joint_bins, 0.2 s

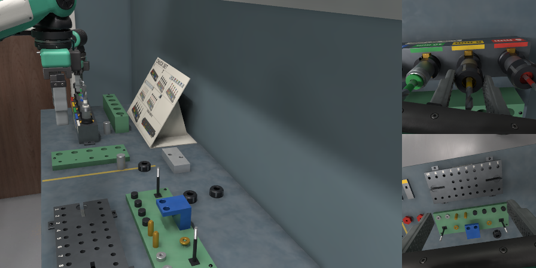R joints 128 76 -108 115 -75 103 -141, 461 -425 334, 0 0 -100, 0 100 0, 110. L joints 103 65 -112 98 -86 79 -163, 578 432 146, 0 0 -100, 25 97 0, 42. Torso joints 690. Base. Camera 436 -1146 568, 39 84 -38, 91 -40 6

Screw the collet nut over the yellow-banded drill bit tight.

128 128 128 128 128 128 128 255 128 127 128 127 128 128 128 131 128 128 128 128
